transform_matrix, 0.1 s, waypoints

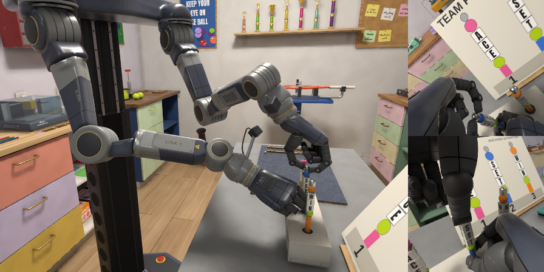R 631 87 77, 38 65 -66, 91 -40 14, 0, tips 15 36 124, 16 56 125, 6 45 63, -10 43 56, -22 41 51. L 631 91 158, 1 0 -100, -89 -45 -1, 0, tips 9 -36 107, 26 -54 109, 7 -45 78, -10 -41 70, -21 -39 63. Base. Camera 826 -493 412, -64 72 -28, 75 66 -2
right matrix: 0.170 0.908 0.383 0.631 0.651 -0.395 0.648 0.087 0.740 0.139 -0.658 0.077; gripper: 0.000; thumb: 0.015 0.036 0.124; index: 0.016 0.056 0.125; middle: 0.006 0.045 0.063; ring: -0.010 0.043 0.056; little: -0.022 0.041 0.051
left matrix: 0.450 -0.893 0.008 0.631 -0.893 -0.450 0.000 0.091 0.004 -0.007 -1.000 0.158; gripper: 0.000; thumb: 0.009 -0.036 0.107; index: 0.026 -0.054 0.109; middle: 0.007 -0.045 0.078; ring: -0.010 -0.041 0.070; little: -0.021 -0.039 0.063
base: 0.000 0.000 0.000

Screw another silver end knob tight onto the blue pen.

right matrix: 0.170 0.908 0.383 0.631 0.651 -0.395 0.648 0.087 0.740 0.140 -0.658 0.078; thumb: 0.016 0.051 0.119; index: 0.019 0.040 0.118; little: -0.021 0.040 0.052
left matrix: 0.450 -0.893 0.007 0.630 -0.893 -0.450 0.000 0.091 0.004 -0.006 -1.000 0.158; gripper: 0.001; thumb: 0.006 -0.034 0.107; index: 0.028 -0.058 0.109; ring: -0.010 -0.041 0.069; little: -0.022 -0.039 0.062
base: 0.000 0.000 -0.001
